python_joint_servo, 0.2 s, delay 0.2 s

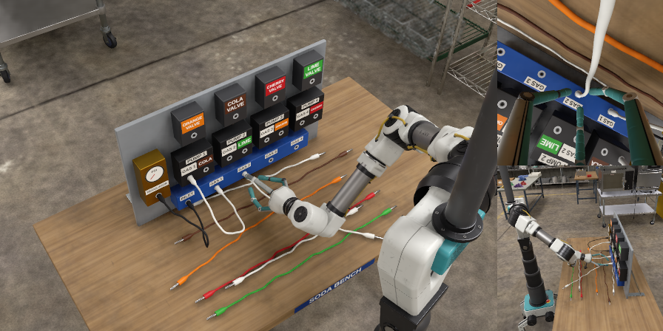R joints 57 36 -120 92 -23 -79 42, 650 -191 73, 92 -21 -34, 22 98 0, 41, tips 0 -27 199, 23 14 199, -23 13 200. Torso joints 468. Base. Camera -215 737 1492, 47 -50 -73, -73 -68 -1
arm.servo_j([0.998, 0.625, -2.097, 1.601, -0.402, -1.371, 0.726])
arm.gripper.move(0.041)
arm.move_thumb(0.000, -0.027, 0.199)
arm.move_index(0.023, 0.014, 0.199)
arm.move_middle(-0.023, 0.013, 0.200)
torso.move(0.468)
base.move(0.000, 0.000, 0.000)

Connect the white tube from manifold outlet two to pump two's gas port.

arm.servo_j([0.969, 0.683, -1.973, 1.966, -0.132, -1.673, 0.654])
arm.gripper.move(0.040)
arm.move_index(0.023, 0.013, 0.199)
torso.move(0.469)
